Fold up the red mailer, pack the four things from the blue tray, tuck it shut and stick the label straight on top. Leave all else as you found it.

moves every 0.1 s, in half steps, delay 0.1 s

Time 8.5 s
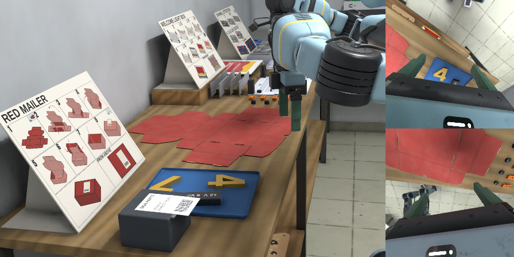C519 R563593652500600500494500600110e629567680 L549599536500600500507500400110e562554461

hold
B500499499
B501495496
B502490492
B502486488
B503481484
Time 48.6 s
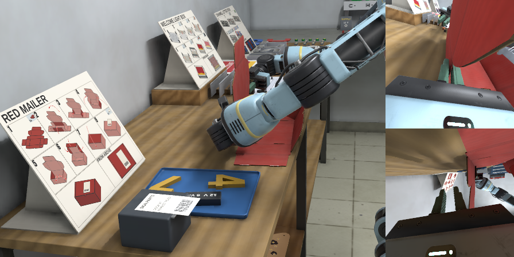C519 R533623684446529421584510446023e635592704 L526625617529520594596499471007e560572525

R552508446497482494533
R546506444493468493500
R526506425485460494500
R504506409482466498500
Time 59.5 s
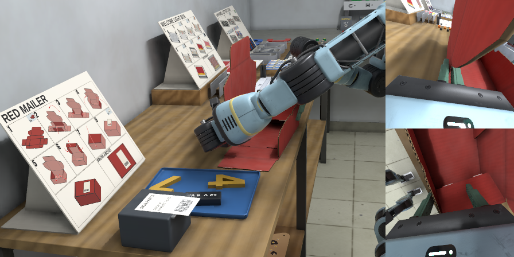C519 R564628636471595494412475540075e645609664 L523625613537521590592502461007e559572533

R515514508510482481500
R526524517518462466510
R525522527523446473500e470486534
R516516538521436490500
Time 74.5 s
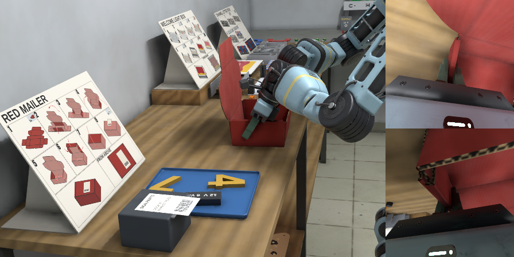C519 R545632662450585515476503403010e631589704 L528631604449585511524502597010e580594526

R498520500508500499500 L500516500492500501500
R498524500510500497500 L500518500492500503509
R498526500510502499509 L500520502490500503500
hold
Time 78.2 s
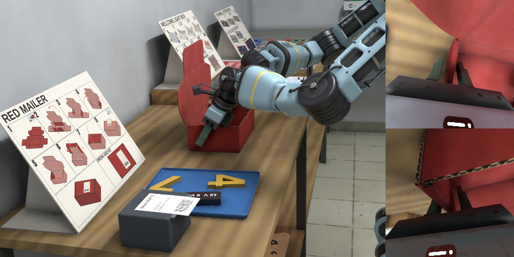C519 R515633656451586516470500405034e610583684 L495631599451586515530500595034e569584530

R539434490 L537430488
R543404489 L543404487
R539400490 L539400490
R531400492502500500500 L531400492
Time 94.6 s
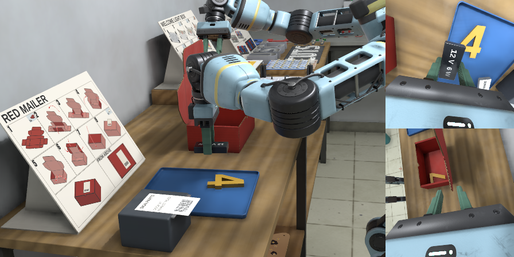C519 R508585676485582445404501529034e589566699 L502620559500600500481500402039e542577497

L521486618500508500500
L523486618502508500500
L523486618502508500500
L523486618500508500500
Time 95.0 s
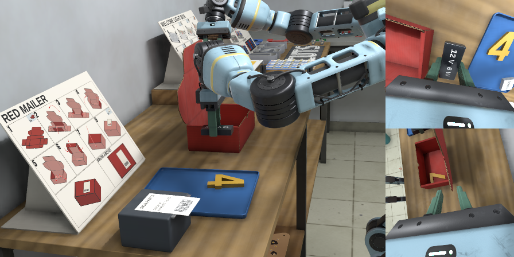C519 R508585676485582445404501529034e589566699 L508616588501600500475500403039e537577518

L523486618500508502500e492484606
L521492616500506502500e500482605
L520522604e511498595
L518556585e519516576
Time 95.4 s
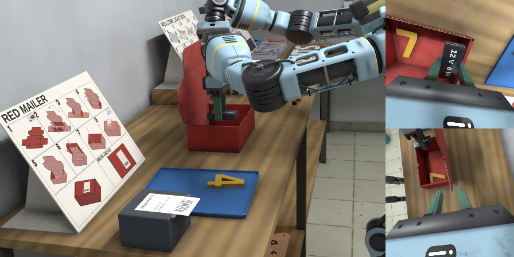C519 R509585676485582445404501529034e589566699 L512615610500600500471500404039e537575541

L510590549502500500500e519536544
L504606518
L500586500
L500552498500500500512
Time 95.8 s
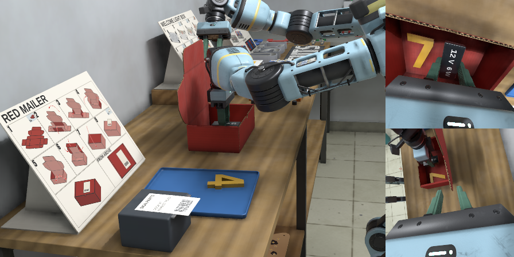C519 R508585676485582445404502529034e589566699 L514634619500600500471500404039e541583547

L500522498
hold
L499506494500500500500
hold
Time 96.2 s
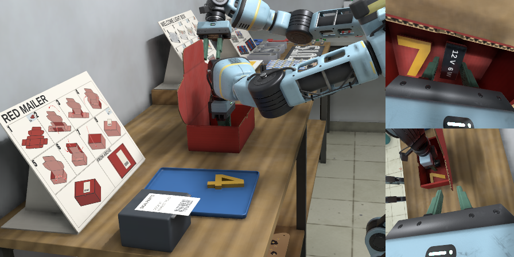C519 R509585676485582445404501529034e589566699 L514637620500600500470500405051e542584548

hold
hold
L498452496
L497400490
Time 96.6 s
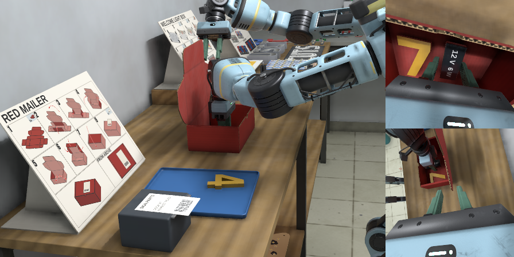C519 R508585676485582445404502529034e589566699 L514634619500600500470500404051e541583547

L493380473e477446472
L490400445500502500528e476454448
L480438410500514500500
L475478384500530498500
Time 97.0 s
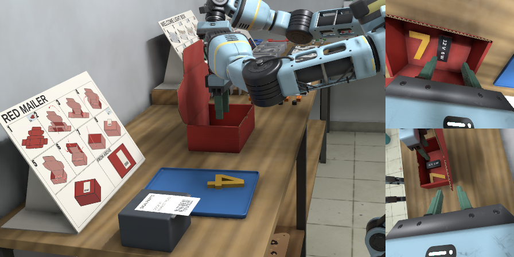C519 R509585676485582445404501529034e589566699 L512613608499600500466500406074e536574536

L472496372500536498500
L472500372500536500500
L472502374498536500500e512492392
L470502375498536500500e517486397
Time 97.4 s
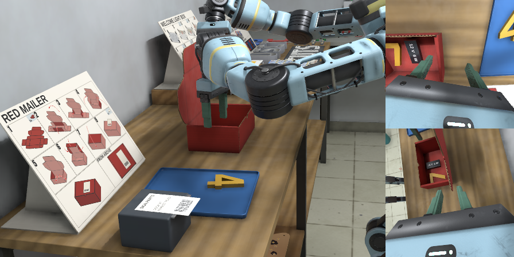C519 R508585676485582445404501529034e589566699 L505613581500600500442500418079e537574512

L458502378500536500500
L449506383500536498500
L439508388498536498500
L433510391498536500500
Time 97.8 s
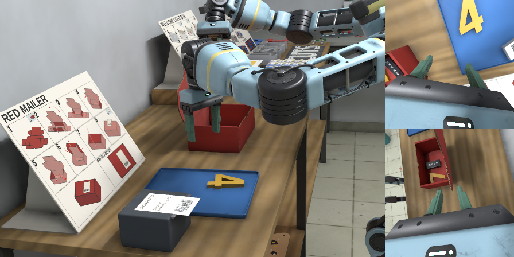C519 R509585676485582445404501529034e589566699 L495614555501600500423500437079e541571496

L429508391500538502500
L429508391500538502500
L429512391500536500500e506482483
L434520393498536500500
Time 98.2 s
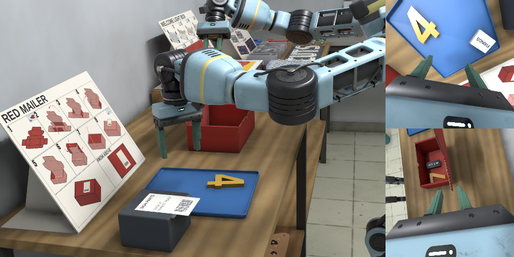C519 R509585676485582445404501529034e589566699 L480616532501600501408501460079e543569490

L440540400498536502500
L454560413500534502500
L474546447500522500500
hold
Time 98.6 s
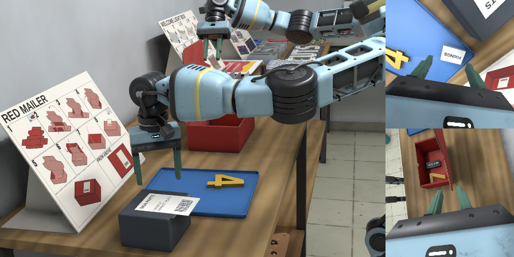C519 R508585676485582445404501529034e589566699 L470625514501600501402501482079e543570491

L498500504498502502500
hold
hold
L496524502
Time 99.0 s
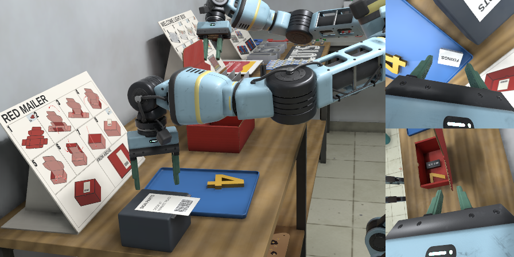C519 R509585676485582445404501529034e589566699 L470625514500600500402500482079e543570491

L494548505500498500500
L497558506
L498552502500498500500
L500532502500498500500
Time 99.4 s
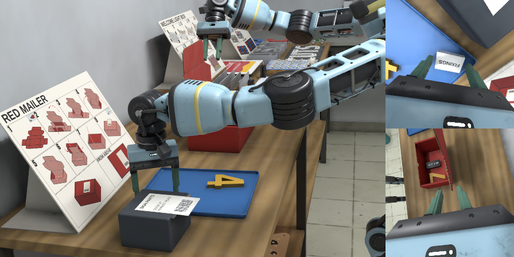C519 R508585676485582445404501529034e589566699 L469636515500600500402500481079e543574494

hold
hold
L500504500500500500470
hold
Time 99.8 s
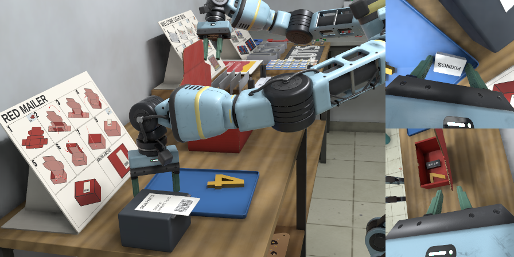C519 R509585676485582445404501529034e589566699 L469637515500600500402500481076e543575494

hold
hold
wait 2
L508458519
L521414542e500466478
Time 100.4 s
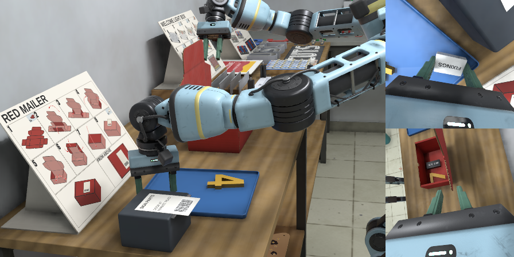C519 R509585676485582445404501529034e589566699 L469636515500600500402500480064e543574493

L535402564500508500500e502462478
L551424579500516498500
L559448592500520498500
L564466600502522498500
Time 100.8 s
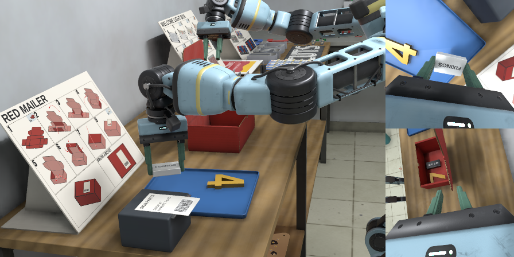C519 R509585676485582445404501529034e589566699 L477618530499600499401499488064e543569490

L568474603502522498500
L570474601500520500500
L570474603500520500500e485496532
L566476603500520498500e481494542
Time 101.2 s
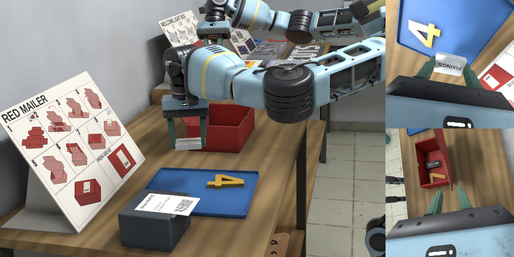C519 R508585676485582445404501529034e589566699 L492613552499600500400499503064e541569495

L558480606502522498500e478498557
L551486611502522498500e478502569
L539490616500520500500
L530498619500520500500
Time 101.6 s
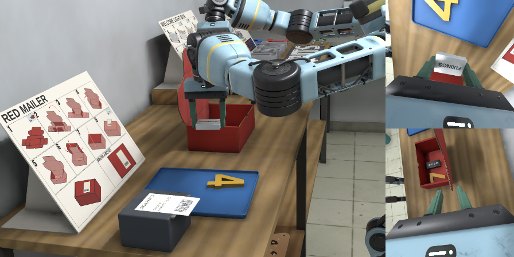C519 R508585676485582445404501529034e589566699 L504609575500600500402500519064e536569510

L524502620500516500500
L523514616500510500500
L520548590
L513586559502502502500
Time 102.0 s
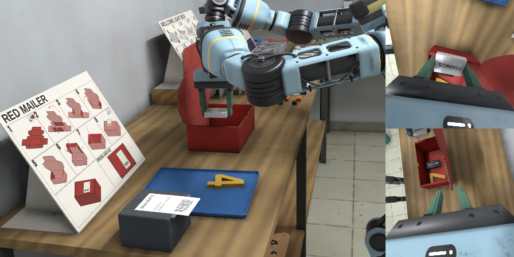C519 R508585676485582445404501529034e589566699 L509611600500600499404501529064e535571531

L507612525e512548519
L503614508e515546504
L500588498e512536499
L500552498500500500512
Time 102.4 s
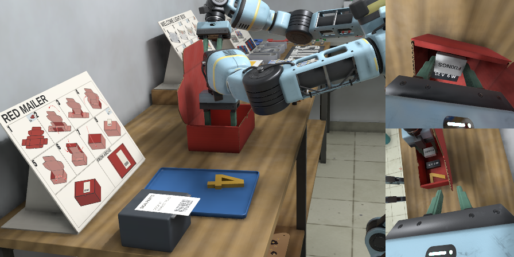C519 R508585676485582445404501529034e589565699 L511635605500600500405500530064e538580533

L500522498
hold
hold
hold
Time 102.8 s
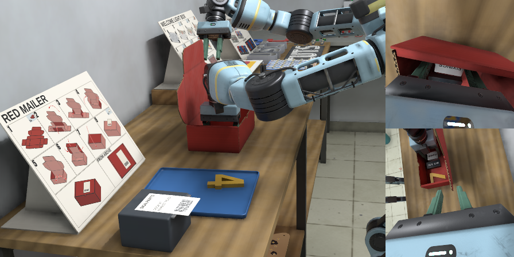C519 R509585676485582445404501529034e589566699 L511637605500600500404500530076e538581534

hold
L500452498
L498398496
L496370486502498500500
L500386464500496500530
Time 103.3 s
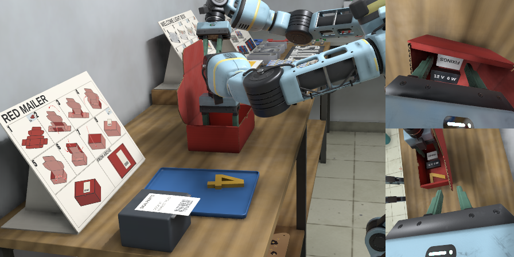C519 R508585676485582445404501529034e589565699 L510623605500600500404500530076e536574532

L500430426500492500500
L500476389500488498500e502490395
L499506369500488498500
L501512367498488500500
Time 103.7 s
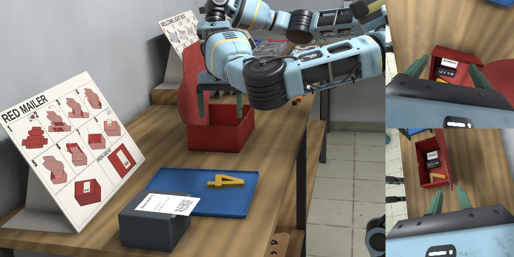C519 R508585676485582445404502529034e589566699 L510611587500600500403500523106e536571512

L501516369498488500500
L501518369500488498500
L499520369500488498500
L500524371500488498500e557488397
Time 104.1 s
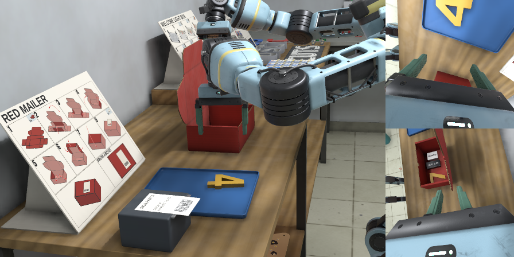C519 R509585676485582445404501529034e589566699 L510615559500600500401500514106e545572487

L501544381500488500500
L501562399498488500500
L501546441
L500516480
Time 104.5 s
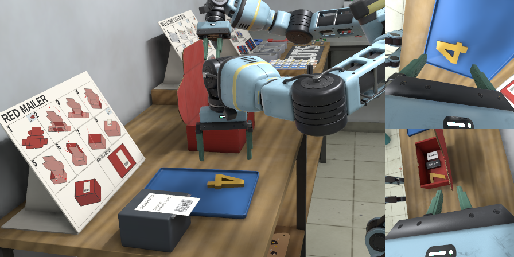C519 R509585676485582445404501529034e589566699 L511625535500600500400500506106e556571472

L500502500500500500500
hold
L500504500
L496522504
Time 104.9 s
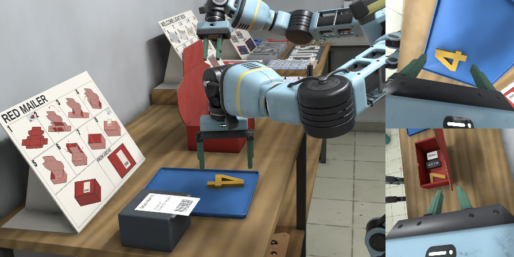C519 R509585676485582445404501529034e589566699 L510625534500600500400500506106e556571472

L493544509500498500500
L495556507
L498554502500498500500
L500534500
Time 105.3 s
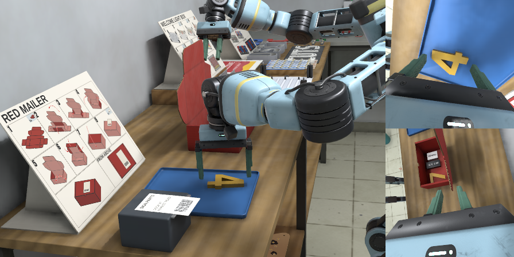C519 R508585676485582445404501529034e589566699 L509636536500600500400500504106e555576474

hold
hold
L500504500500500500469
hold
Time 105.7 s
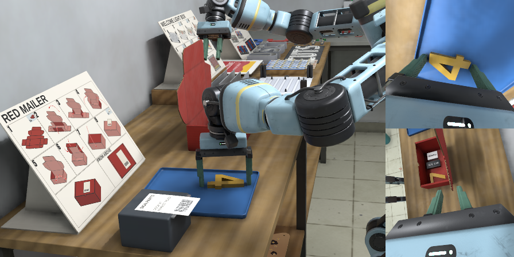C519 R509585676485582445404501529034e589566699 L509637536500600500400500504104e556576474

hold
hold
hold
hold
L502460516500496498500
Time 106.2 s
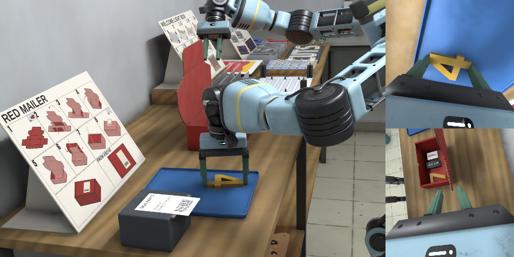C519 R509585676485582445404501529034e589566699 L509637536500600500400500504089e556576474

L502416534500490500500
L502402550500468500500e471474527
L505422562500446498500e464482540
L505446578500434500500
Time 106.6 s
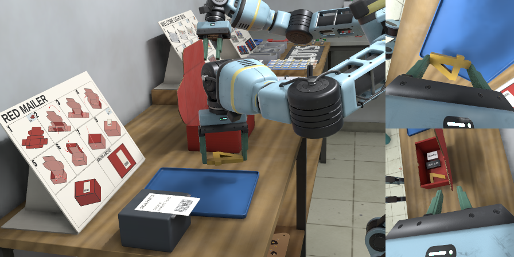C519 R509585676485582445404501529034e589565699 L510620545500600500402500481089e550572480

L506470590500432500500
L507482598500432500500
L509488600500432500500
L507488600500432500500
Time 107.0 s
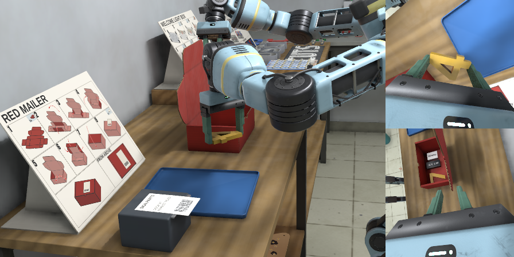C519 R508585676485582445404501529034e589566699 L512615566500600500423500436089e542574496

L507490598500432500500e469492584
L507490600500432500500e473478582
L507488600500432500500e479486585
L509488600502432500500e486496590
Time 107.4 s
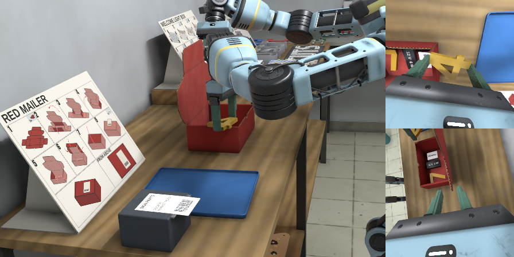C519 R508585676485582445404501529034e589566699 L513612587500600500464500407089e536572515

L509490598500432500500
L507488602500438502500
L508496604500450502500
L507522596502470502500
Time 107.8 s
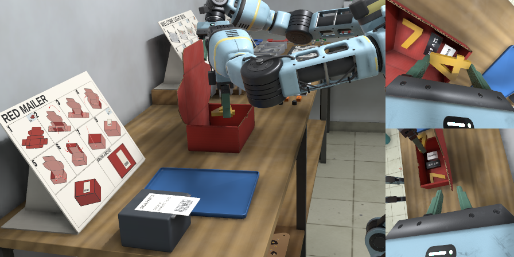C519 R509585676485582445404501529034e589566699 L516611612500600500512500401089e536572537

L507554580
L503588546
L502604516500500500500e516542514
L500586500e510532501
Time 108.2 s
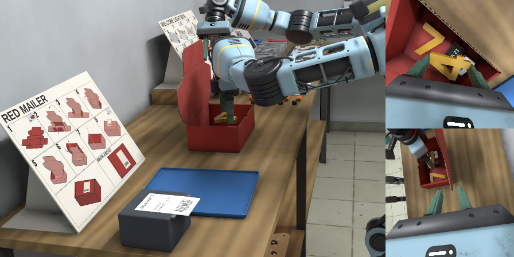C519 R509585676485582445404501529034e589566699 L516627620500600500514500401089e539578547

L500550500500500500512
L500522500
hold
hold
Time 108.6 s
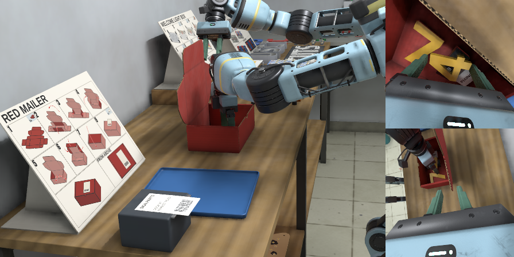C519 R509585676485582445404501529034e589566699 L516633620500600499514499401101e540581548

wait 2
L498446496502500500460
L495392492502504502460
L490382481507524507460
L484410466513544511460
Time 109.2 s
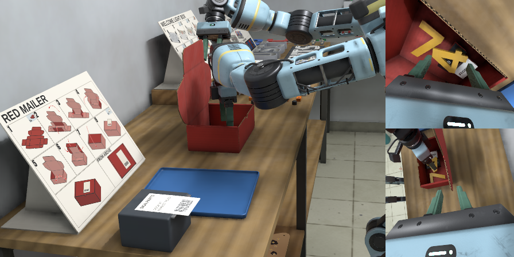C519 R508585676485582445404501529034e589566699 L516619619499600501511501401070e537574544

L477432452517558512472e481472420
L474448445520566514500e488480409
L473456441520570516500
L473458439520570516500
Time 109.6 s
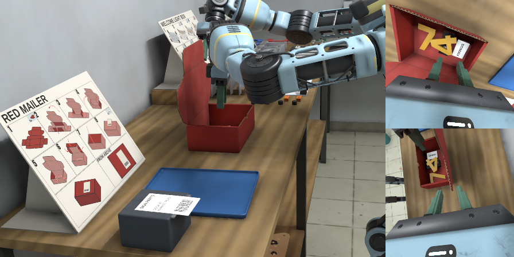C519 R508585676485582445404501529034e589565699 L511605609492598516466513407035e535570525

L473460439520568516500
L473460439520568516500
L475460438520568518500
L473460441520570518500
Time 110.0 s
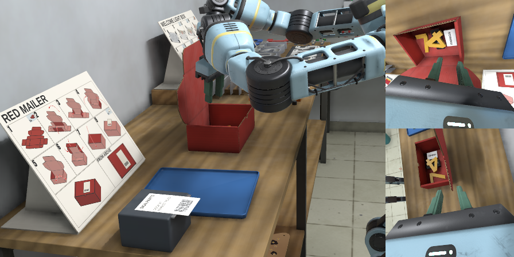C519 R508585676485582445404501529034e589566699 L505596596494594535423518438035e537569507

L464462446520570516500
L452464453520568516500
L440472469520568516500
L430480484518566516500
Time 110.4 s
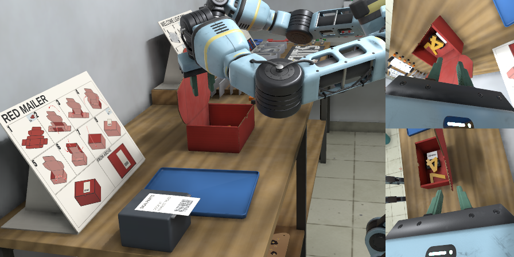C519 R509585676485582445404501529034e589566699 L496588584504587549402513486035e538568502

L429488496516554514500
L434494501511540511500
L442496505509532509500
L464498504505518508500
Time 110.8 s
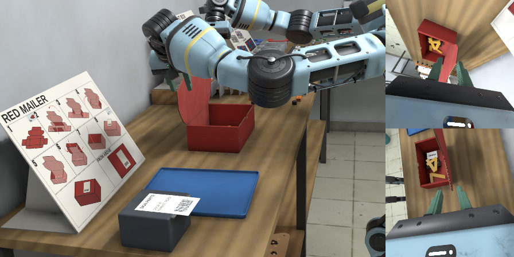C519 R508585676485582445404501529034e589566699 L480585583518581555404503527035e534563516

L488500501500506504500
hold
hold
R497526488 L508524517
